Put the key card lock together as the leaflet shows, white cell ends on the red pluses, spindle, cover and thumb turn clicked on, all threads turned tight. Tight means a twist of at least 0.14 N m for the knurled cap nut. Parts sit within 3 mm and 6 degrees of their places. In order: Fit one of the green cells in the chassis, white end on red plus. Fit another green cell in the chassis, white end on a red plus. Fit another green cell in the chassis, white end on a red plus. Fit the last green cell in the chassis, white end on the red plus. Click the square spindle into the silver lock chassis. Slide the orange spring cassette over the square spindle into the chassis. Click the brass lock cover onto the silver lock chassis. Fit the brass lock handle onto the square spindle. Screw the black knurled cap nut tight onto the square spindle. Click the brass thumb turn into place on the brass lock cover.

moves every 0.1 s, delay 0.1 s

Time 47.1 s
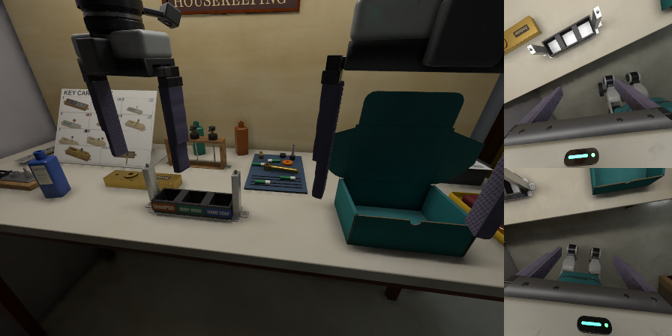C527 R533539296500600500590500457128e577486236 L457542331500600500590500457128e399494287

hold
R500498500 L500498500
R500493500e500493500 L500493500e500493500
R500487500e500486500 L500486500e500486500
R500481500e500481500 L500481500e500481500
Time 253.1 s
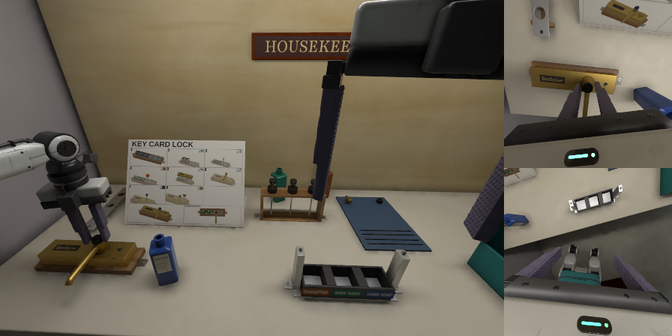C527 R534540296500600500590500457128e578487237 L395613359500600500595500530035e373545287

L500500500500448500500
L500500500500452500480
L500500500500470500500
L500500500500494500500
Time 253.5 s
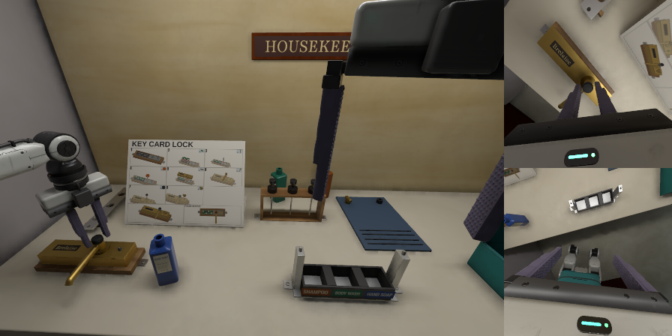C527 R534540296500600500590500457128e578487237 L395613359500600500552500585035e373545287

L500500500500522500500
L500500500500544500500
L500500500500553500500
L500500500500554500500
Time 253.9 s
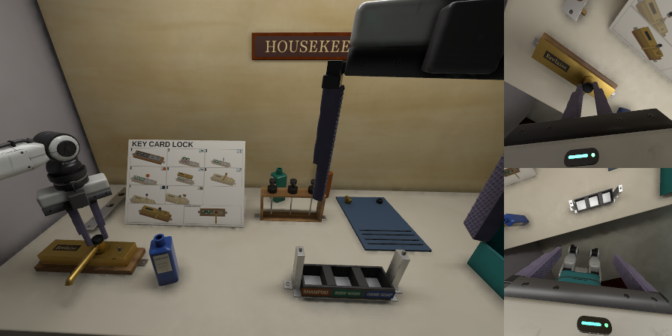C527 R534540296500600500590500457128e578487237 L394613359500600500582500558025e373545287

L500500500500555500500
L500500500499555500500
L500500500499555500500
L500500500500555500500
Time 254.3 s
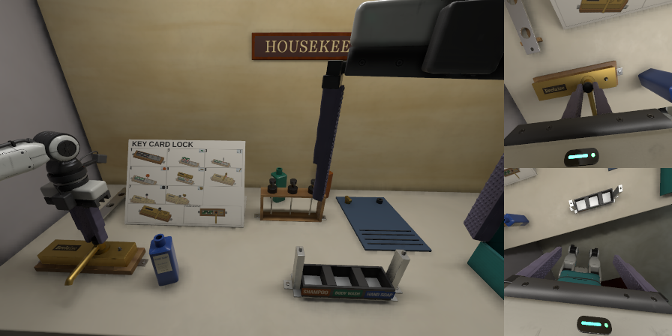C527 R534540296500600500590500457128e578487237 L394613359500600499598500479025e373545287

L501500500500555500500
L501500500500555500500
L501500500500555499500
L501500500500554499500
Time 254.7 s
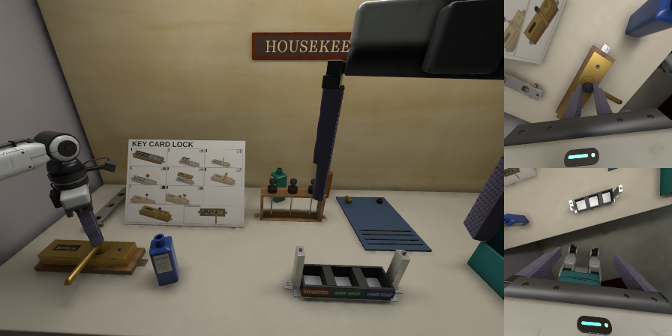C527 R534540296500600500590500457128e578487237 L394614359499600500551500414025e374546287

L501500500500555500500
L501500500500556500500
L501500500500556500500
L500500500500556500500
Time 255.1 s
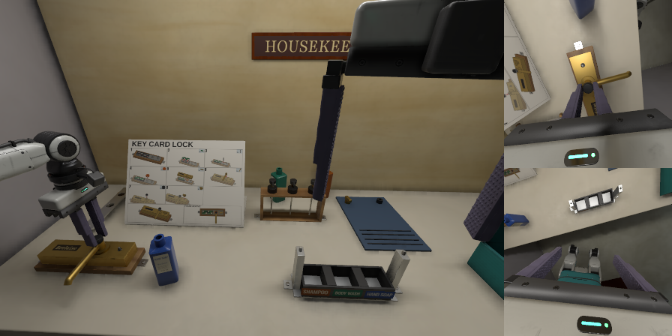C527 R534540296500600500590500457128e578487237 L395614359500600500473500404025e373545287

L499500500500557500500
L499500501500553500500
L500500500500533500500
L501500500500513500500
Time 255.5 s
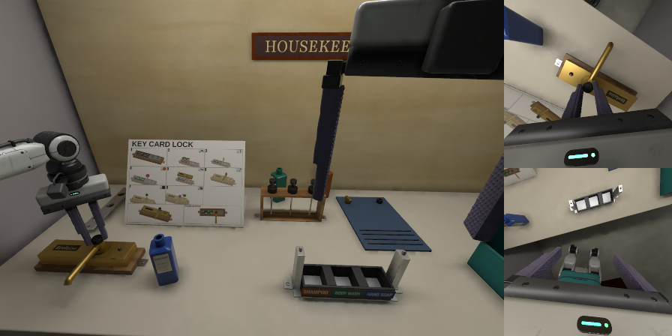C527 R534540296500600500590500457128e578487237 L394614359500600500414500449025e373545287

hold
hold
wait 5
L501500501500501500513
hold
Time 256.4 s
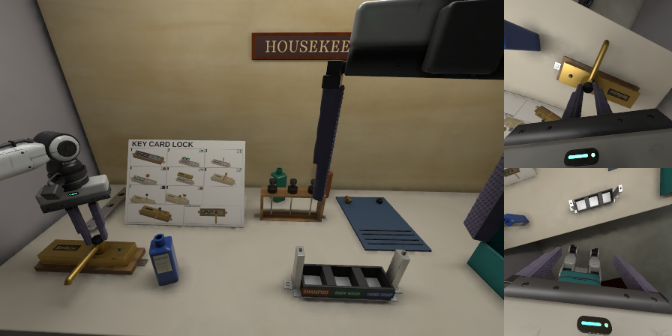C527 R534540296500600500590500457128e578487237 L394614359499600500412499453025e373545287

hold
hold
hold
hold
L500494499500499500500
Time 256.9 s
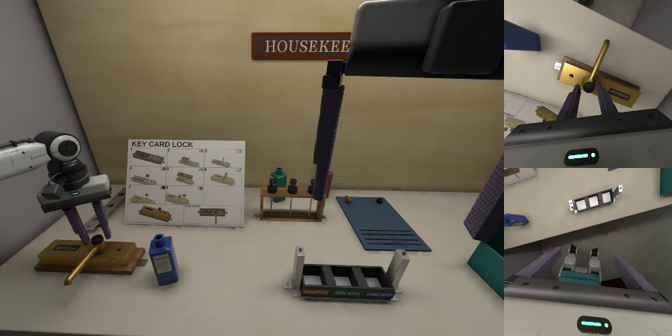C527 R534540296500600500590500457128e578487237 L395613359499600500412500453038e374546287

L500484499500498500500
L501473496500488500494
L503467491500472500500
L504467487500462500500
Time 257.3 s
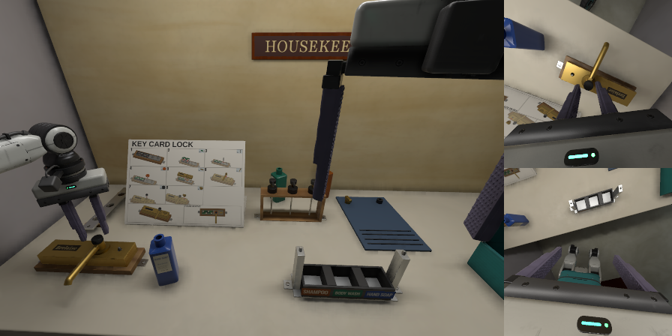C527 R534540296500600500590500457128e578487237 L395607359500600500416500446038e373544287

L504471485500459500500e496489490
L505474485500458499500e497491492
L505476486499457499500e498491493
L505478487499459499500
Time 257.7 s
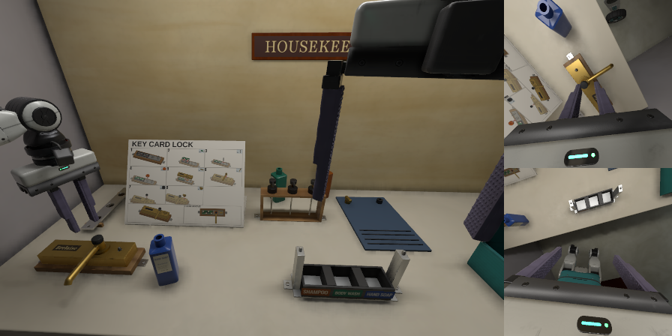C527 R534540296500600500590500457128e578487237 L397594353500600501461501408032e372539283

L504480487499461500500
L503483489500467500500
L502488492500477500500
L502493496499486500500
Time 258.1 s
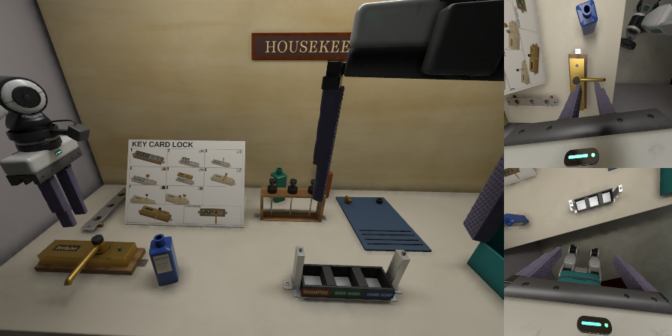C527 R534540296500600500590500457128e578487237 L399585347500600500517500401032e371535279

hold
hold
hold
hold
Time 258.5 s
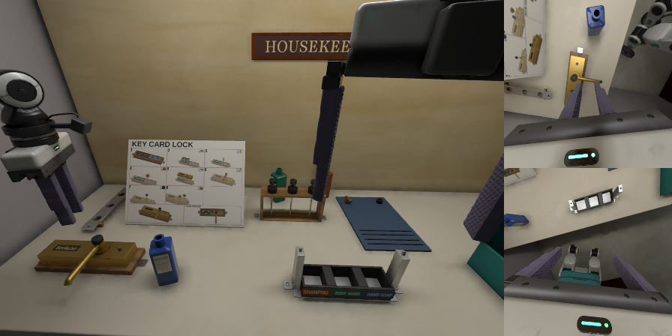C527 R534540296500600500590500457128e578487237 L399583346500600499529500404032e371535280

B501500497
B504500490
L500500500 B509500480
L501500501 B515500469
B519499458
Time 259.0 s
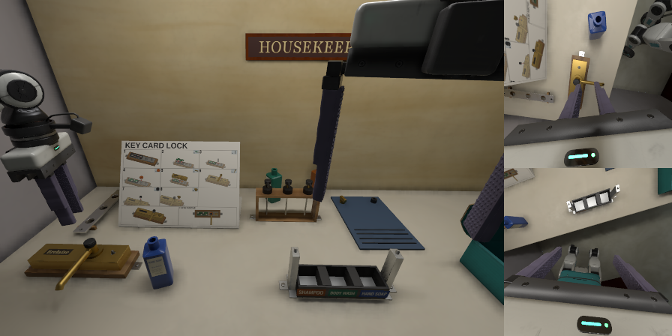C527 R534540296500600500590500457128e578487237 L399583346500600500529500404032e371535280

L501501501500500500500 B523499449
R502500500 L501500500 B526499441
B529498435
L501500501 B532498429
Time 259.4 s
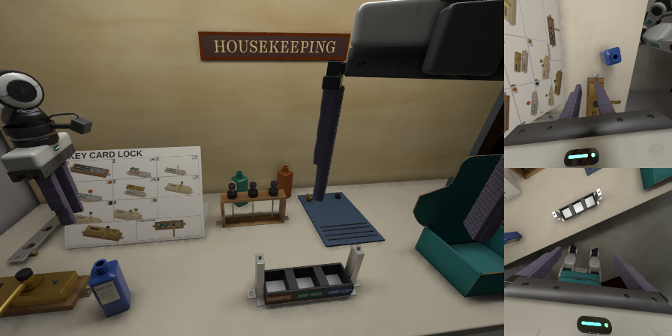C527 R534540296500600500590500457128e578487237 L399583346500600500529500404032e371535280

B534498425
L501500501 B534497423
R500500499 L501500500 B535497422
B535497422
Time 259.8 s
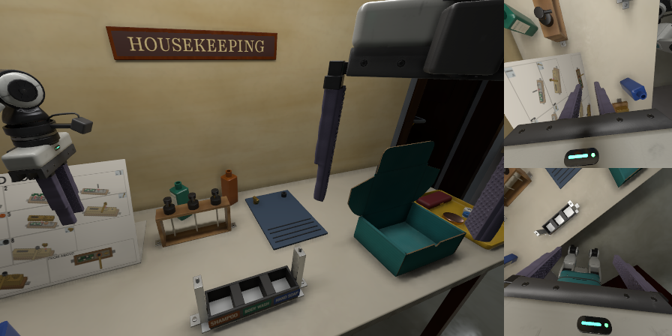C527 R534540296500600500590500457128e578487236 L399583346500600499529499404032e371535280

B534498424
B532498428
B529498433
B526498440
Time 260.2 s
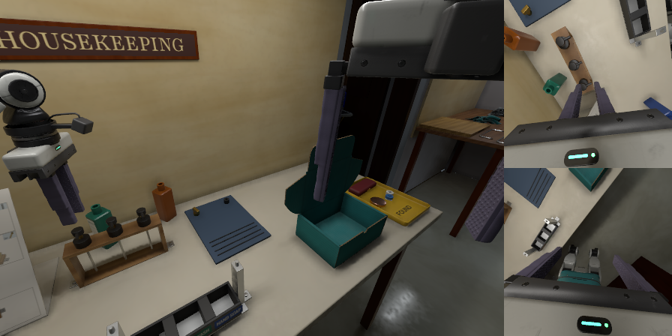C527 R534540296500600500590500457128e578487236 L400583346500600499529499404032e371535280

B523499448
B520499456
R499500500 L498500500 B516500465
B511500476
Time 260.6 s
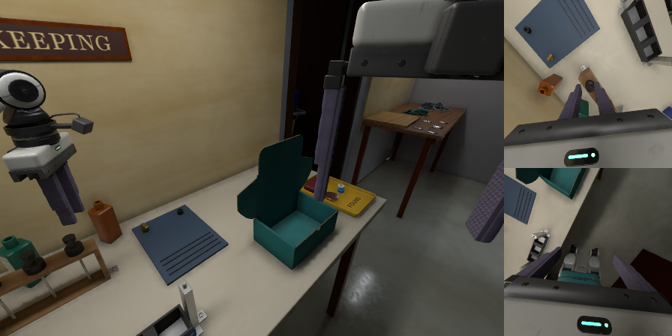C527 R534540296500600500590500457128e578487236 L399583346500600499529499404032e371535280

L499499499 B505500487
R498499499 L498500498
hold
R499500500
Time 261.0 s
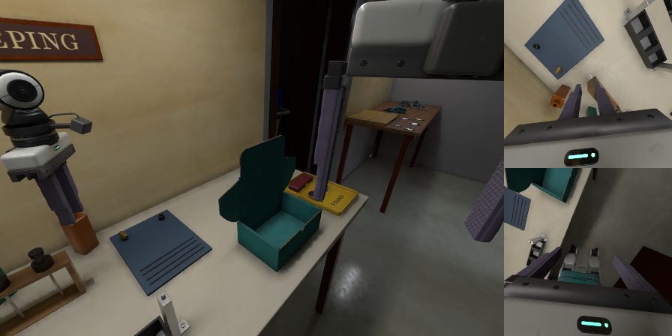C527 R534540296500600500590500457128e578487237 L399583346500600499529500404032e371534279

hold
hold
hold
hold
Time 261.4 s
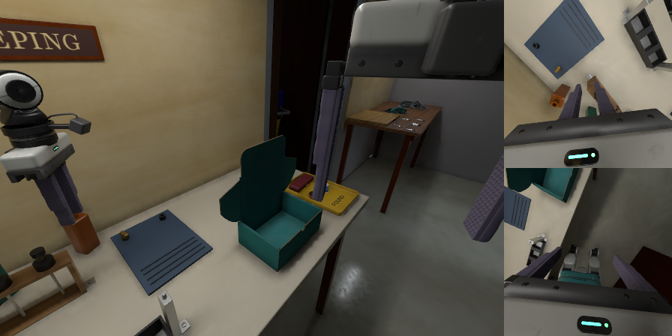C527 R534540296500600500590500457128e578487237 L399583346500600500529500404032e371534279

L500505505500490500500
L500511511500479500500
L499517518500468500500
L499521522500460500500
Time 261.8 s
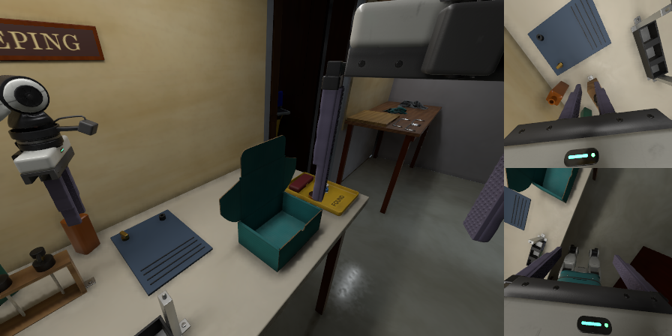C527 R534540296500600500590500457128e578487237 L399586349500600500548500413032e371536281

L499523523500457500500
L499522524500456501500
L499522524500456501500
L500522524501456500500
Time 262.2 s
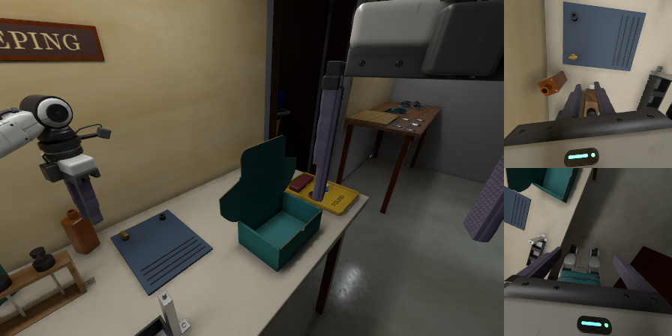C527 R534540296500600500590500457128e578487237 L398596360500600499592499460032e376551291

L500522524501456501500e513515515
L499522524500457501500e514511515
L499523524501457500500e515514515
L499526523501457500500e517516516
